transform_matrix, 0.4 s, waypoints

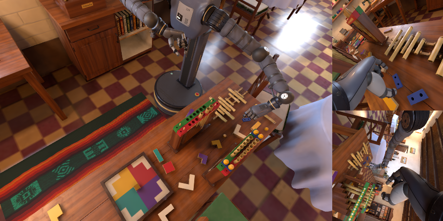R 428 262 1123, 31 84 -44, -93 35 2, 14, tips 15 27 124, 15 67 125, 6 43 74, -10 40 66, -21 39 60. L 215 724 821, 1 0 -100, -84 54 -1, 44, tips 15 -6 124, 15 -87 126, 7 -43 74, -10 -40 66, -21 -39 59. Base. Camera 1035 707 1730, -42 -34 -84, -72 69 8
right matrix: -0.176 -0.935 0.309 0.428 -0.407 0.355 0.842 0.262 -0.896 0.023 -0.443 1.123; gripper: 0.014; thumb: 0.015 0.027 0.124; index: 0.015 0.067 0.125; middle: 0.006 0.043 0.074; ring: -0.010 0.040 0.066; little: -0.021 0.039 0.060
left matrix: -0.542 -0.841 0.008 0.215 -0.841 0.542 -0.001 0.724 -0.003 -0.008 -1.000 0.821; gripper: 0.044; thumb: 0.015 -0.006 0.124; index: 0.015 -0.087 0.126; middle: 0.007 -0.043 0.074; ring: -0.010 -0.040 0.066; little: -0.021 -0.039 0.059
base: 0.000 0.000 0.000

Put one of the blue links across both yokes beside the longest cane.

right matrix: -0.176 -0.935 0.308 0.427 -0.407 0.355 0.842 0.262 -0.896 0.023 -0.443 1.123; thumb: 0.015 0.026 0.124; middle: 0.006 0.044 0.074; little: -0.021 0.039 0.059
left matrix: -0.533 -0.846 0.000 0.213 -0.846 0.533 0.001 0.724 -0.001 0.000 -1.000 0.803; thumb: 0.015 -0.007 0.124; index: 0.015 -0.088 0.126; ring: -0.010 -0.041 0.066; little: -0.021 -0.039 0.060
